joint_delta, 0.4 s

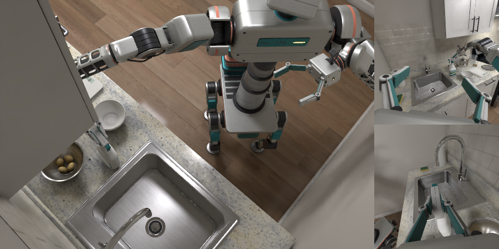R joints 137 45 119 51 33 125 -159, 507 -743 274, 68 53 -50, 61 -79 0, 23. L joints 89 24 -47 125 -133 69 2, 438 -85 486, 39 -91 -15, -89 -33 -31, 144. Torso joints 305. Camera 1036 -495 1549, -41 6 -91, 5 100 4

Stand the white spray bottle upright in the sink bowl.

R511497494496496508504490 L499502501502500500500500
